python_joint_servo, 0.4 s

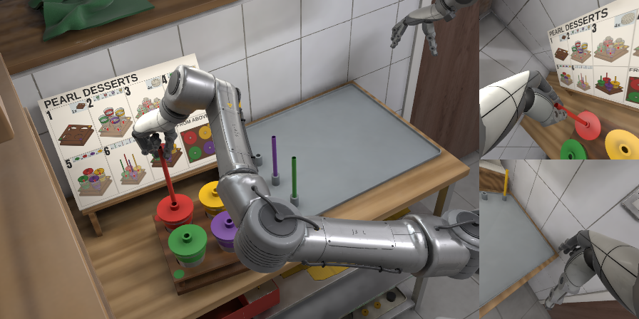R joints 74 68 -41 86 -97 80 -167, 675 -272 246, 0 0 -100, 94 34 0, 104, tips 9 -10 133, 25 112 135, 6 113 135, -11 113 131. L joints 98 89 -81 90 75 -86 67, 655 580 315, 0 -1 -100, -70 -71 1, 0, tips 17 -39 134, 17 -62 135, 7 -49 68, -11 -46 60. Torso joints 576. Base. Camera -228 864 1112, 64 -36 -68, -55 -83 -8
right.servo_j([1.287, 1.191, -0.714, 1.498, -1.690, 1.396, -2.915])
right.gripper.move(0.104)
right.move_thumb(0.009, -0.010, 0.133)
right.move_index(0.025, 0.112, 0.135)
right.move_middle(0.006, 0.113, 0.135)
right.move_ring(-0.011, 0.113, 0.131)
left.servo_j([1.709, 1.554, -1.410, 1.579, 1.316, -1.493, 1.165])
left.gripper.move(0.000)
left.move_thumb(0.017, -0.039, 0.134)
left.move_index(0.017, -0.062, 0.135)
left.move_middle(0.007, -0.049, 0.068)
left.move_ring(-0.011, -0.046, 0.060)
torso.move(0.576)
base.move(0.000, 0.000, 0.000)

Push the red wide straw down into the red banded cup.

right.move_middle(0.007, 0.113, 0.135)
left.servo_j([1.702, 1.556, -1.411, 1.583, 1.314, -1.486, 1.168])
left.move_thumb(0.016, -0.047, 0.131)
left.move_index(0.018, -0.054, 0.132)
left.move_ring(-0.011, -0.046, 0.061)
